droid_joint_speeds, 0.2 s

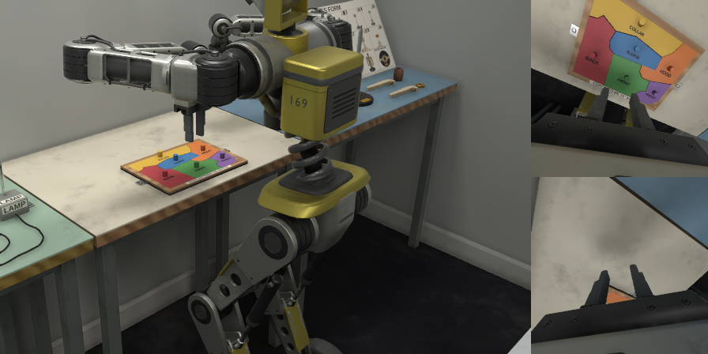R joints 79 52 -82 107 -97 92 106, 431 -224 115, 0 -1 -100, -78 -62 0, 37. L joints 90 25 -97 129 -94 84 -67, 278 45 115, 0 -1 -100, 16 -99 1, 37. Torso joints 361. Base. Camera -795 1159 767, 54 -71 -45, -79 -62 4

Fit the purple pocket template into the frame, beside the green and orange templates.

[-0.01, 0.00, -0.01, 0.00, -0.01, -0.01, 0.00, 0.66, 0.08, 0.18, -0.10, 0.10, 0.00, -0.09, -0.08, 0.66, 0.008, 0.000, 0.000, 0.00]
